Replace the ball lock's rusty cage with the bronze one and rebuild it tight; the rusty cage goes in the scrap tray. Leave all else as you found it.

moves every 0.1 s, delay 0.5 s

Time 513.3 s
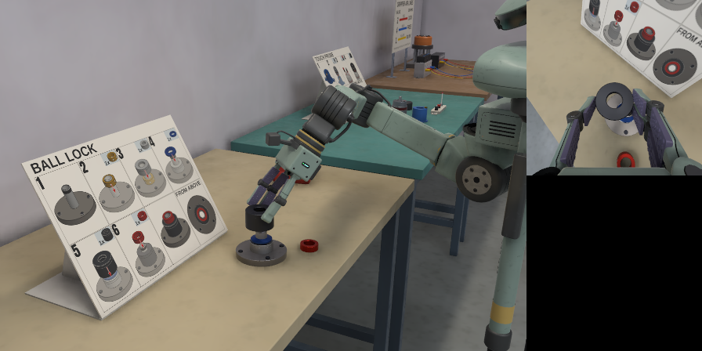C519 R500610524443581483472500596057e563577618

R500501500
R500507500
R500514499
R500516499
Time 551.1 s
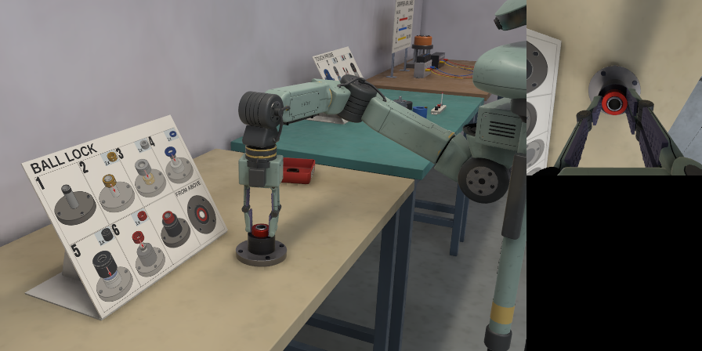C519 R498622528500600500598500479038e554569599

hold
hold
hold
hold
hold
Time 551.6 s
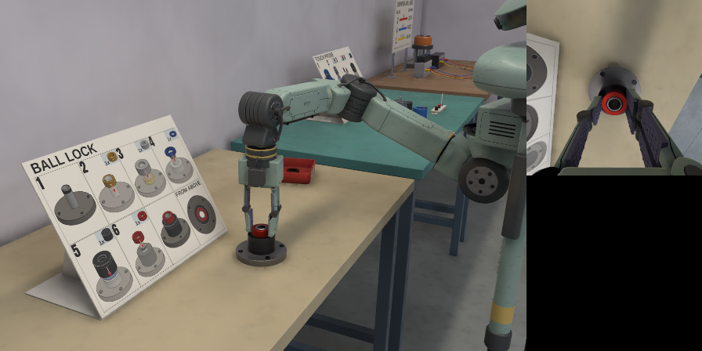C519 R498622529500600500597500477038e554569599

R500495500500500500540
R500486500500500500540
R503472501500499500540e503491497
R508460502500497500540e506486498
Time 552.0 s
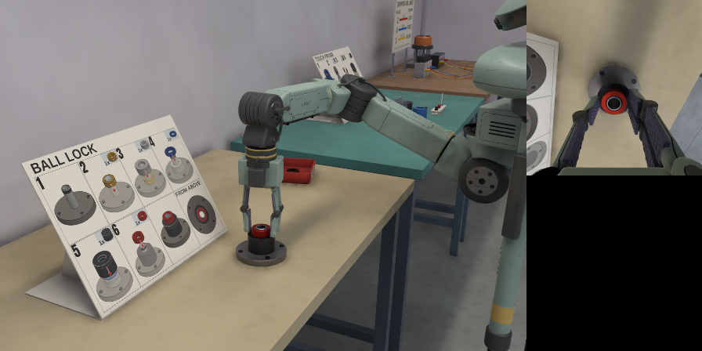C519 R498622528500600500597500477048e554569599

R516455504500493500540e511482501
R524457507501490500540e515482506
R525465507501489500540
R520475505500492500500
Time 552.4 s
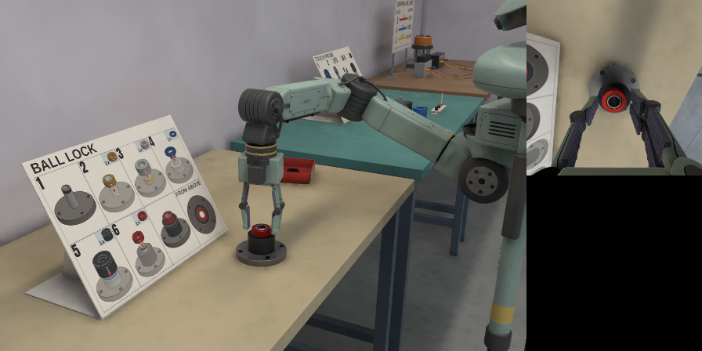C519 R498619528500600500597500477055e554568598

R512486503500495499500
hold
hold
hold
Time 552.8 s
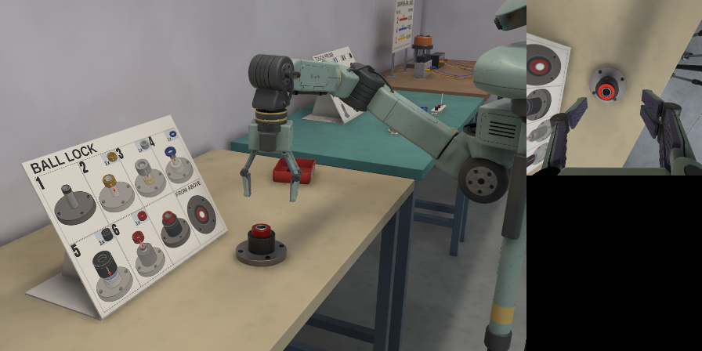C519 R504602530500600500599500486089e559561599

hold
hold
hold
hold
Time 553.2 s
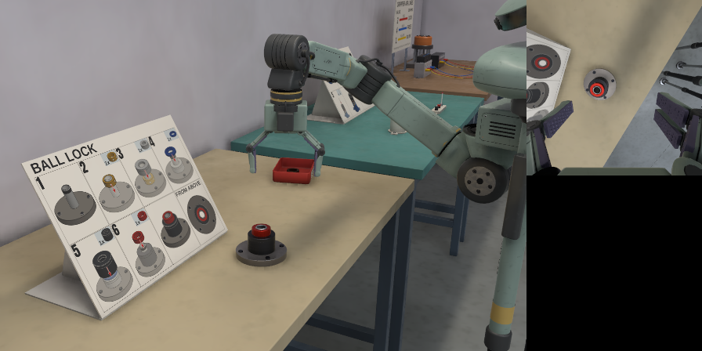C519 R510594531500600500600500494120e562558601

hold
hold
hold
hold
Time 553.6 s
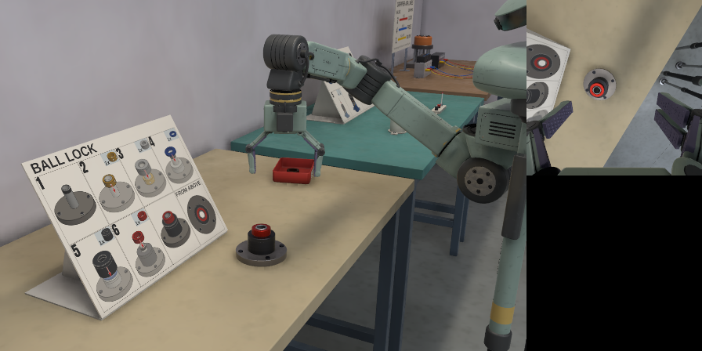C519 R510595531500600500600500494120e562558601

hold
hold
hold
hold
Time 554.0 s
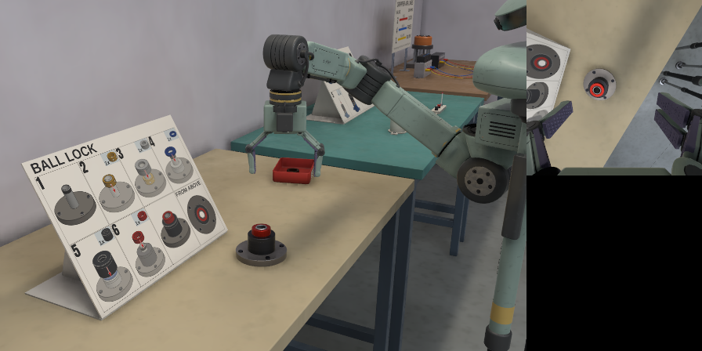C519 R510595531500600500600500494120e562558601

done
